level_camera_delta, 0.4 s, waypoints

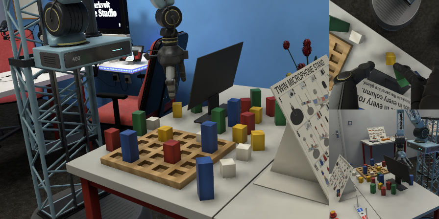R 6 385 1405, 0 100 0, 14 0 99, 50, tips 0 -38 176, 30 125 156, 0 35 178, -30 125 156. Camera 1302, -2 31 95, 100 7 0

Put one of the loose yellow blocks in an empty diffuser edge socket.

R510529526500495499499t500501500i500501500m500500500r500501500
